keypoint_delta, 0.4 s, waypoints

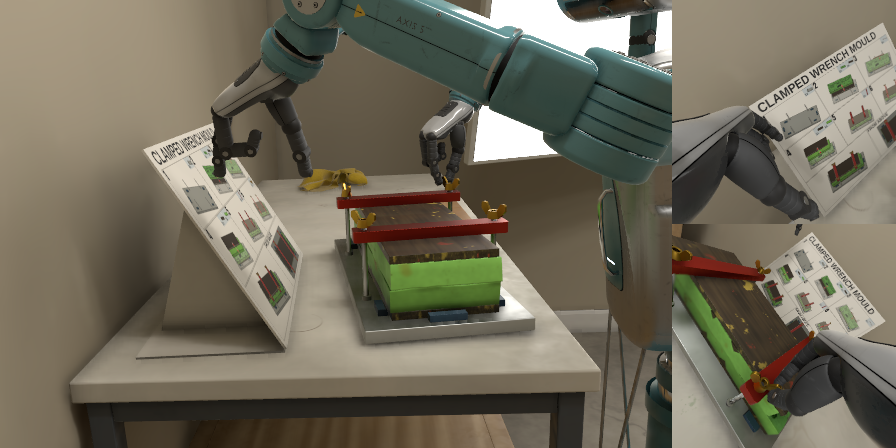R 185 186 1081, 0 100 1, -92 0 -40, 0, tips 15 35 124, 16 56 126, 6 45 63. L -93 98 699, 5 94 34, 98 1 -20, 62, tips 15 5 124, 15 -99 125, 6 -43 74. Base. Camera 1136, -1 24 97, 100 5 0

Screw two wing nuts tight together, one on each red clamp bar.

R500497500510500504490500496t500494500i499510499m500499509 L500500500496500501504500499t500500500i500500500m500500500 B500499500
